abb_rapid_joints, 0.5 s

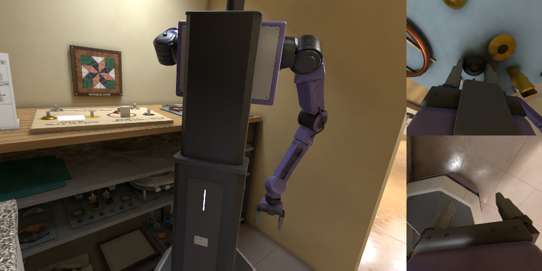R joints 39 23 40 64 -147 -26 118, 200 -240 421, 0 0 -100, 0 -100 0, 94. L joints 126 -11 -7 87 31 -47 8, 557 224 878, 1 0 -100, 9 -100 0, 51. Torso joints 757. Base. Camera -738 -131 1082, 93 24 -27, 27 -96 7
T_ROB_R: MoveAbsJ [39.4,23.0,39.5,64.3,-147.0,-26.2,118.3], vmax, fine, tool0;
T_ROB_R: g_MoveTo 94.0;
T_ROB_L: MoveAbsJ [126.5,-11.2,-6.9,87.2,31.4,-47.2,7.7], vmax, fine, tool0;
T_ROB_L: g_MoveTo 50.6;
Set_torso [757.5];
Set_base [0.0,0.0,0.0];

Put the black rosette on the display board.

T_ROB_R: MoveAbsJ [39.4,22.9,39.4,64.2,-146.9,-26.2,118.2], vmax, fine, tool0;
T_ROB_L: MoveAbsJ [132.8,-11.2,-6.6,89.0,31.7,-52.4,10.0], vmax, fine, tool0;
T_ROB_L: g_MoveTo 40.6;
